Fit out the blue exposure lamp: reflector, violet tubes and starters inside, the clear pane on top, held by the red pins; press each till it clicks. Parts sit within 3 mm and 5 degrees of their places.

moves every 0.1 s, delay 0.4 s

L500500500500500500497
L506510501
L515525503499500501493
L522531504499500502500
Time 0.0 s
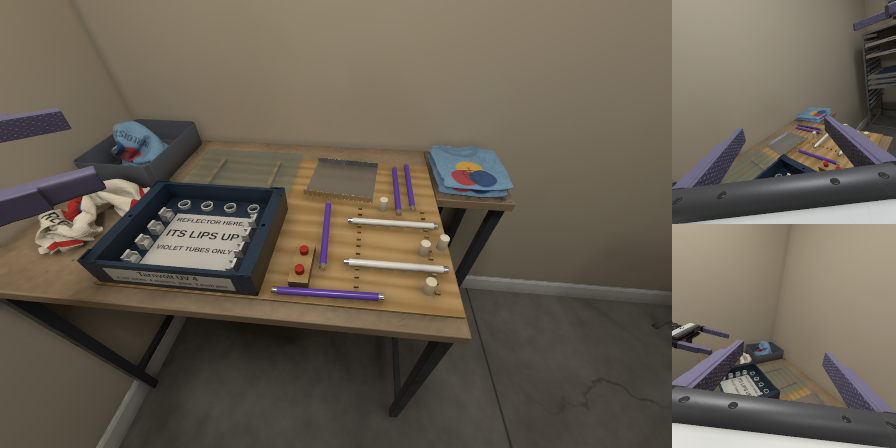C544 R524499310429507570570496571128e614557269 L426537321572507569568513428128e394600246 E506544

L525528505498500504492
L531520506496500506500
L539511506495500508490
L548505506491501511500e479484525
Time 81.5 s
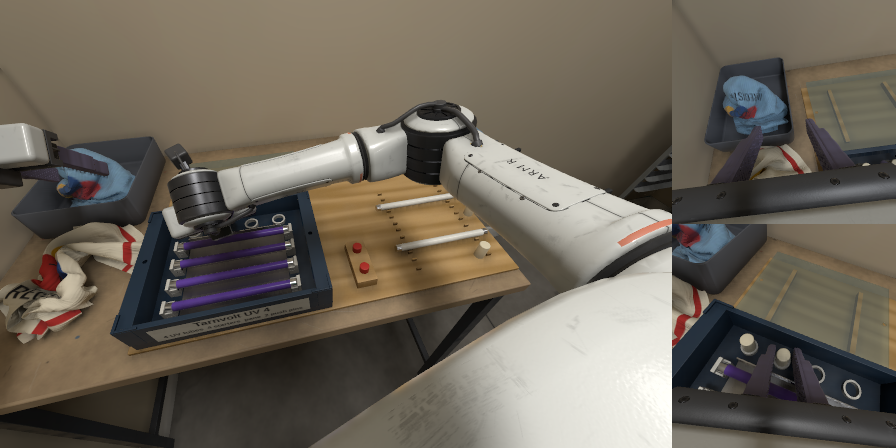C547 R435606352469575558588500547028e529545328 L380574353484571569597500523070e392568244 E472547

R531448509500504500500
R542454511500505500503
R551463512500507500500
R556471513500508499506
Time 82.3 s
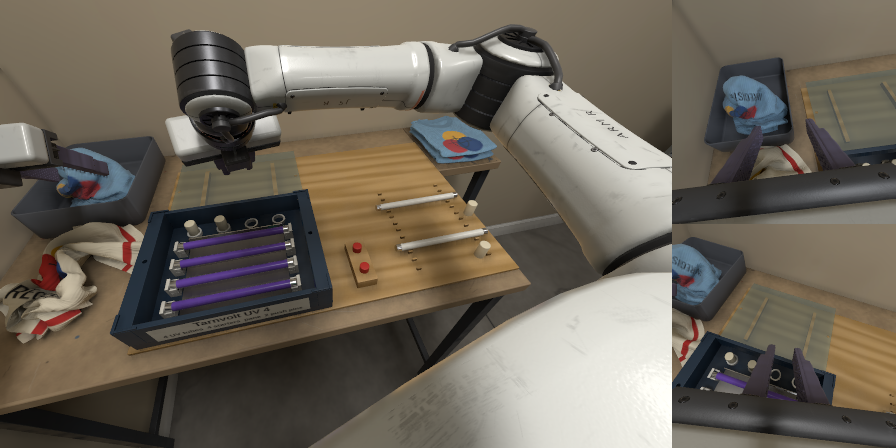C547 R458570357474575561592500539034e551526332 L380574353484571569597500523070e392568244 E472547

R565493511500509500500
R566496510500509499503
R565499509499508499500
R566502508499508499500e551506472
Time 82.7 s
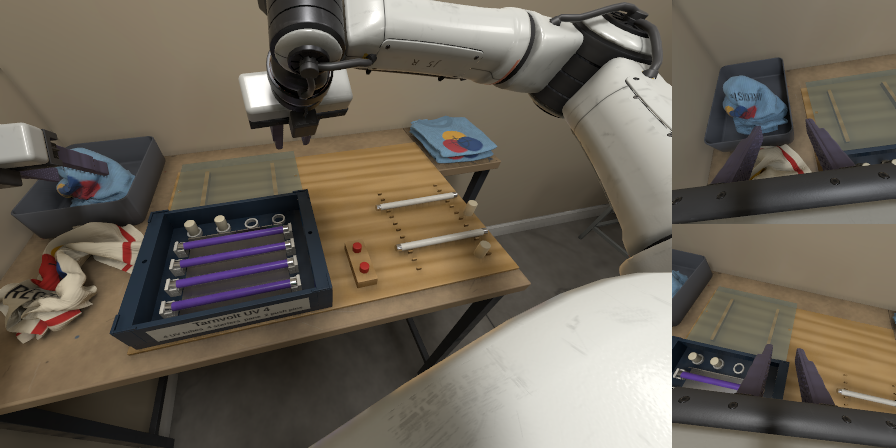C547 R485562363481575563596500528041e574525329 L380574353484571569597500523070e392568244 E472547

R566504507500509499500
R565506506500509500500
R565510506500508500500
R564513505500508499500
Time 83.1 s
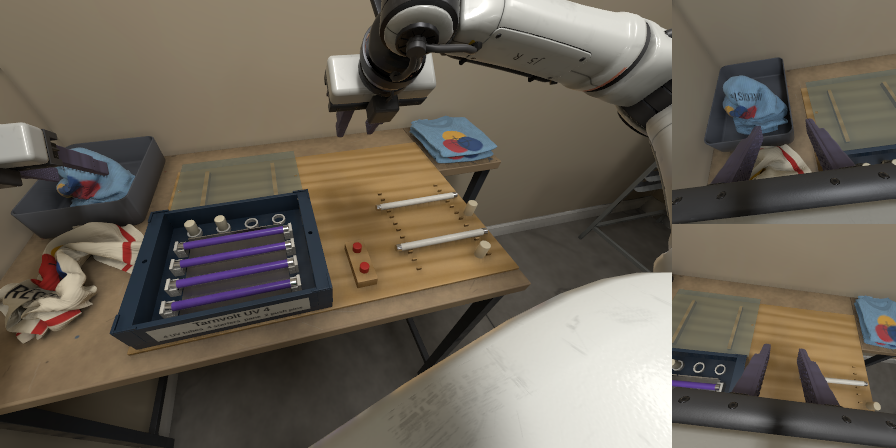C547 R513560367489575565599500517044e597528319 L380574353484571569597500523070e392568244 E472547

R563518503500508499500
R561522502500508500500
R558530501500508500500
R552537501500507499500
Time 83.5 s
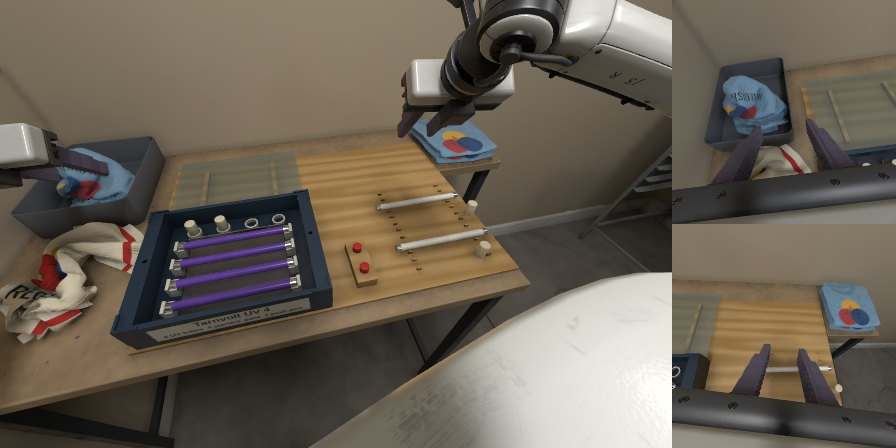C547 R542564370497575566600501504044e615533301 L380574353484571569597500523070e392568244 E472547

R541547500500505499500e512505467 Le500500499
R529553500500504500500e507504477
R516551500
R507543499
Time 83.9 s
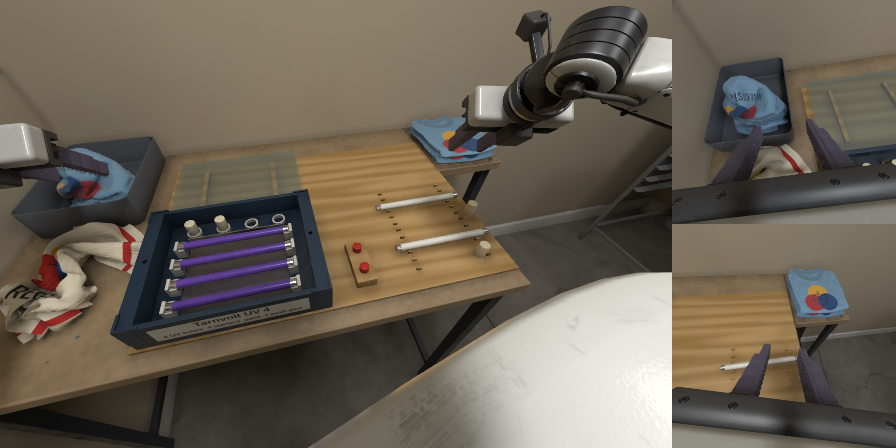C547 R571577371505575566600500492044e626536281 L380574353484571569597500523070e392568244 E472547

R502524499
R500508500
hold
R499500500499500500500
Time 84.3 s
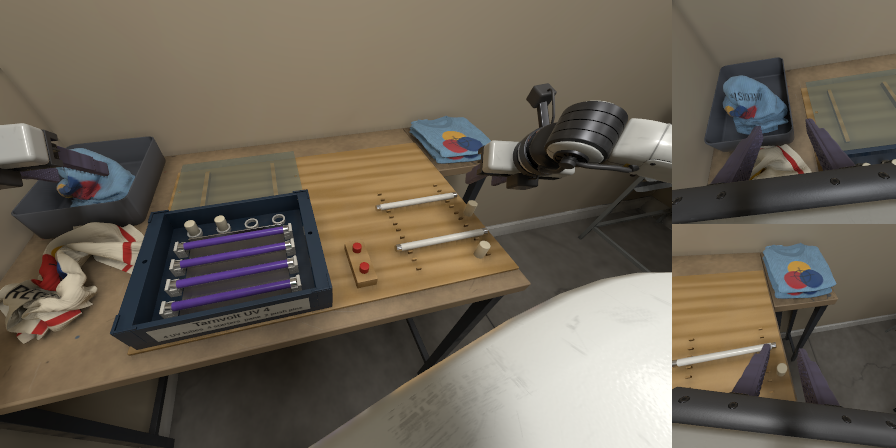C547 R579599370508575565599500488044e628537275 L380574353484571569597500523070e392568244 E472547

hold
R500499500
R500501500
R500510500
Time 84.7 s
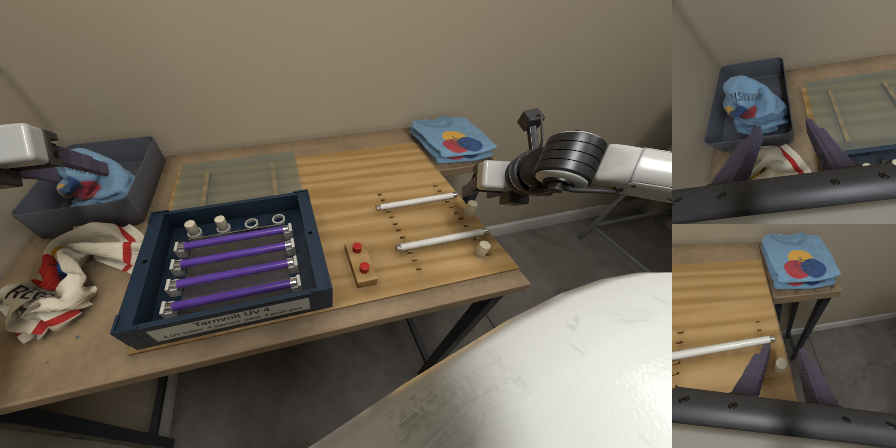C547 R579601370508575565599500488044e628537276 L380574353484571569597500523070e392568244 E472547

R500520500
R500523500
R500521500
R500513500
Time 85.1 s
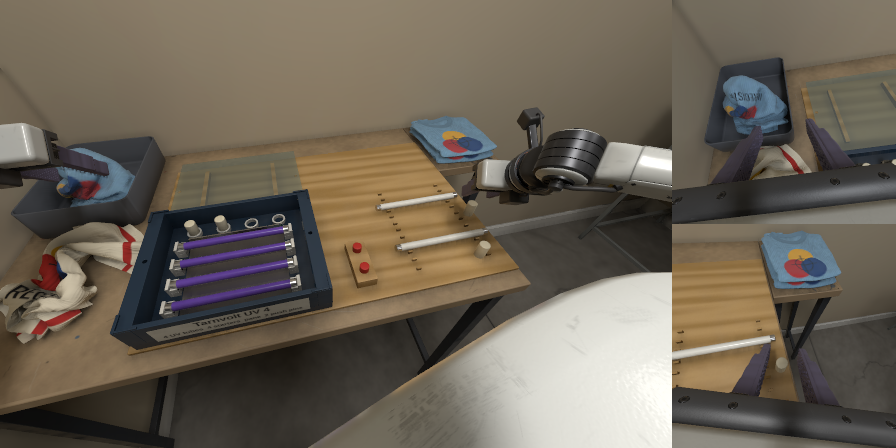C547 R579601371508576565599500488044e628537277 L380574353484571569597500523070e392568244 E472547

hold
hold
R500500499500500500460
R500500500500500500460
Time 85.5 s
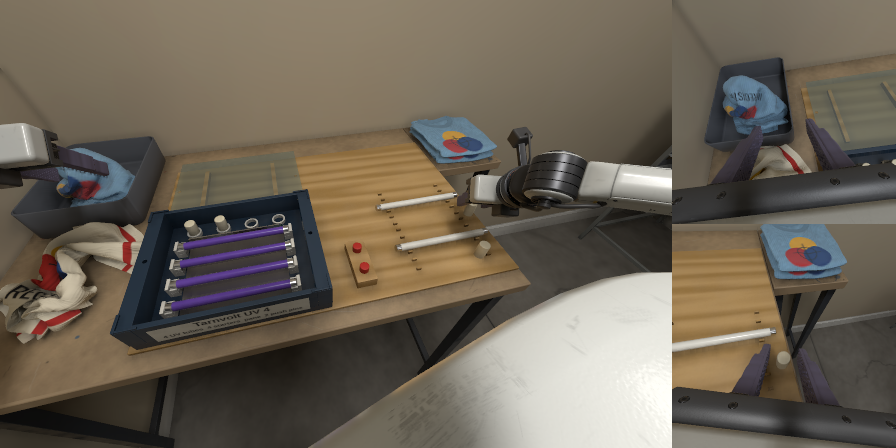C547 R579611370508576565599500488044e627536279 L380574353484571569597500523070e392568244 E472547

R500500500500500500460
hold
R500500500500500500475
hold
hold
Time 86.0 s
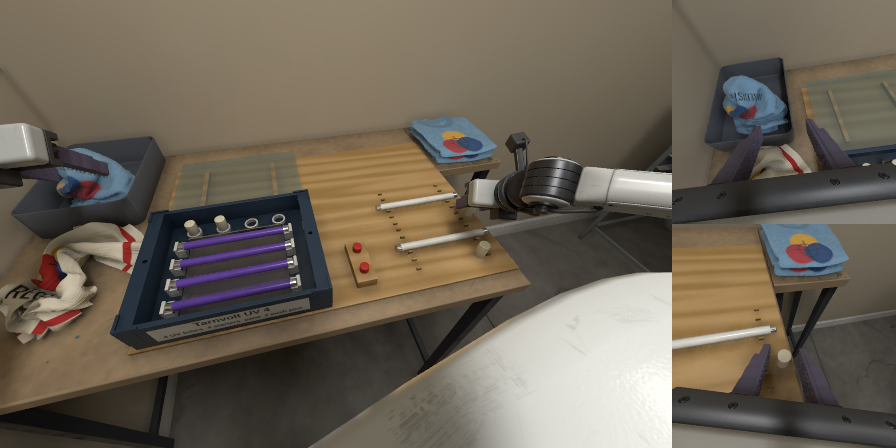C547 R579611370508576565599500488020e627536279 L380574353484571569597500523070e392568244 E472547

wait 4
R498484500
R493468501501499500500
R477460505501497500500
R459461509502495500500
R445469511502494499500
